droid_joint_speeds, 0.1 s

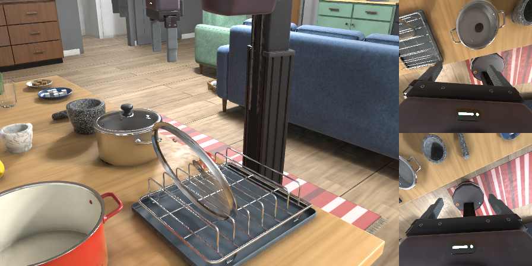R joints 142 4 -128 102 -46 45 -172, 444 5 322, 0 0 -100, 0 -100 0, 110. L joints -23 119 19 113 -73 22 127, 415 382 265, 0 0 -100, 0 -100 0, 110. Torso joints 735. Base. Camera 658 1217 439, -34 -85 -40, -93 37 0

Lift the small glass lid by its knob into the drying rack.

[0.00, 0.01, -0.01, 0.00, 0.00, 0.00, -0.01, 0.00, -0.02, 0.02, 0.01, 0.00, 0.01, 0.01, 0.01, 0.00, 0.000, 0.000, 0.000, 0.00]
